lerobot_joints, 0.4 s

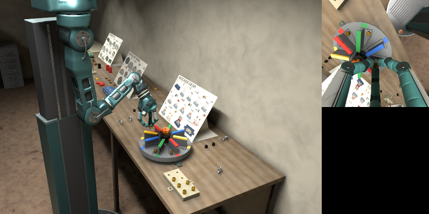R joints -87 -1 123 -39 -100 -114, 164 313 190, -1 15 -99, -99 -16 -2, 11, tips 0 -13 152, 12 7 152, -12 7 152. Torso joints 816. Base. Camera 1096 -542 878, -64 64 -42, 70 72 3
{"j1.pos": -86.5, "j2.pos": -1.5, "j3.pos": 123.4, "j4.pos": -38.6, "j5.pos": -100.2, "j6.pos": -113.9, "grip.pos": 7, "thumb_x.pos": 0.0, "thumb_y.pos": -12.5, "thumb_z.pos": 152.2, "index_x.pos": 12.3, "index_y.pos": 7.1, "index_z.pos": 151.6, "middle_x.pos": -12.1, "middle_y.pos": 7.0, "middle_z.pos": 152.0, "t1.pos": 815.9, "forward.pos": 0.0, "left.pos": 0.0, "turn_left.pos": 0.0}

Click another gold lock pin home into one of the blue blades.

{"j1.pos": -95.1, "j2.pos": -1.4, "j3.pos": 119.9, "j4.pos": -39.3, "j5.pos": -92.8, "j6.pos": -135.3, "grip.pos": 0, "thumb_x.pos": 0.0, "thumb_y.pos": -0.7, "thumb_z.pos": 146.2, "index_x.pos": -2.7, "index_y.pos": -1.9, "index_z.pos": 142.6, "middle_x.pos": 3.6, "middle_y.pos": -1.9, "middle_z.pos": 142.2, "t1.pos": 815.9, "forward.pos": 0.0, "left.pos": 0.0, "turn_left.pos": 0.0}
